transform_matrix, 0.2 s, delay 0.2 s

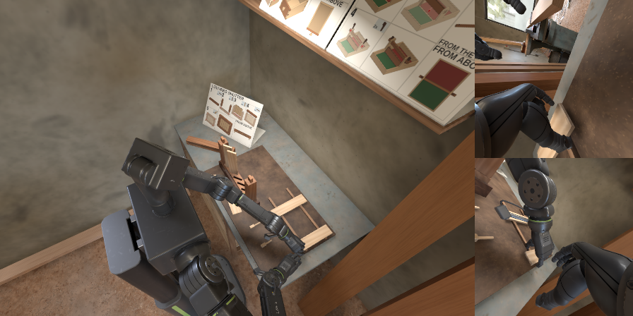R 400 -229 139, 34 -2 -94, 87 39 31, 62, tips 12 2 104, 18 76 106, 3 76 105, -11 77 102, -23 75 92. L 509 -163 48, 53 1 -85, -2 100 0, 42, tips 13 -2 104, 13 -76 105, 5 -37 62, -8 -34 56, -18 -33 50. Base. Camera 112 -436 1278, 25 57 -78, 88 -46 -5
right matrix: -0.362 0.869 0.339 0.400 0.921 0.389 -0.016 -0.229 -0.145 0.306 -0.941 0.139; gripper: 0.062; thumb: 0.012 0.002 0.104; index: 0.018 0.076 0.106; middle: 0.003 0.076 0.105; ring: -0.011 0.077 0.102; little: -0.023 0.075 0.092
left matrix: -0.847 -0.016 0.531 0.509 -0.012 1.000 0.011 -0.163 -0.531 0.003 -0.847 0.048; gripper: 0.042; thumb: 0.013 -0.002 0.104; index: 0.013 -0.076 0.105; middle: 0.005 -0.037 0.062; ring: -0.008 -0.034 0.056; little: -0.018 -0.033 0.050
base: 0.000 0.000 0.000

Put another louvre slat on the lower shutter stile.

right matrix: -0.362 0.868 0.339 0.400 0.921 0.390 -0.016 -0.229 -0.146 0.307 -0.941 0.139; thumb: 0.012 0.001 0.104; index: 0.018 0.077 0.106; middle: 0.003 0.077 0.105; little: -0.023 0.078 0.090
left matrix: -0.847 -0.015 0.531 0.509 -0.011 1.000 0.010 -0.163 -0.531 0.003 -0.847 0.036; thumb: 0.013 -0.001 0.104
